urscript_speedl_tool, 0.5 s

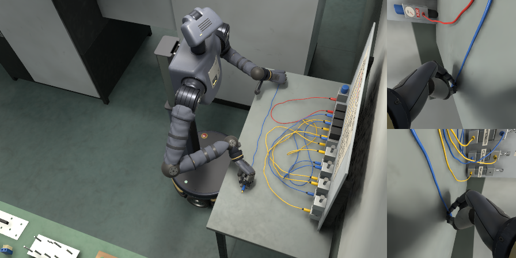R 70 1676 801, -25 71 -66, 93 0 -36, 1, tips 15 36 123, 16 59 124, 7 44 64, -10 41 57, -22 42 52. L 332 1676 1468, 28 70 65, -92 0 39, 1, tips 15 -36 124, 16 -60 126, 7 -44 70, -10 -40 62, -21 -40 57. Base. Camera 1689, -9 82 56, 99 11 0

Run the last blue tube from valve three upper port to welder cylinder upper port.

speedl(in_tool([-0.003, 0.000, -0.003, 0.00, 0.00, 0.00]), a=5) # right
rq_move(255) # right
set_thumb([0.000, 0.000, 0.000]) # right
set_index([0.000, 0.000, 0.000]) # right
set_middle([0.000, 0.000, 0.000]) # right
set_ring([0.000, 0.000, 0.000]) # right
set_little([0.000, 0.000, 0.000]) # right
speedl(in_tool([-0.004, 0.002, -0.004, 0.00, 0.00, 0.00]), a=5) # left
rq_move(255) # left
set_thumb([0.000, 0.000, 0.000]) # left
set_index([0.001, 0.002, -0.002]) # left
set_middle([0.000, 0.000, -0.006]) # left
set_ring([0.000, -0.001, -0.005]) # left
set_little([-0.001, -0.001, -0.007]) # left
set_base([0.000, 0.000, 0.000])
